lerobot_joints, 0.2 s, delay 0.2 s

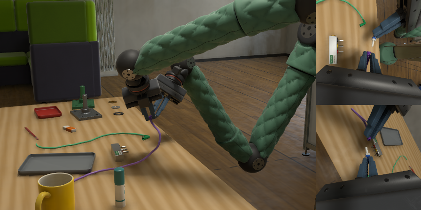R joints 21 10 12 125 30 -103 115, 742 -337 117, 68 26 -68, 72 -41 56, 6. L joints 108 -5 -126 63 -21 70 -71, 797 -277 130, -43 -31 -85, -85 45 27, 11. Torso joints 647. Camera 1431 882 502, -48 -84 -25, -87 50 -2
{"right_j1.pos": 20.9, "right_j2.pos": 10.2, "right_j3.pos": 12.0, "right_j4.pos": 125.4, "right_j5.pos": 29.7, "right_j6.pos": -102.8, "right_j7.pos": 114.7, "right_grip.pos": 5, "left_j1.pos": 107.6, "left_j2.pos": -5.4, "left_j3.pos": -125.9, "left_j4.pos": 63.4, "left_j5.pos": -20.9, "left_j6.pos": 69.7, "left_j7.pos": -71.2, "left_grip.pos": 10, "t1.pos": 646.8}

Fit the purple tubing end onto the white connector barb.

{"right_j1.pos": 20.9, "right_j2.pos": 10.2, "right_j3.pos": 12.0, "right_j4.pos": 125.3, "right_j5.pos": 29.7, "right_j6.pos": -102.7, "right_j7.pos": 114.7, "right_grip.pos": 0, "left_j1.pos": 107.9, "left_j2.pos": -5.5, "left_j3.pos": -126.1, "left_j4.pos": 64.2, "left_j5.pos": -21.3, "left_j6.pos": 69.2, "left_j7.pos": -70.6, "left_grip.pos": 0, "t1.pos": 646.9}
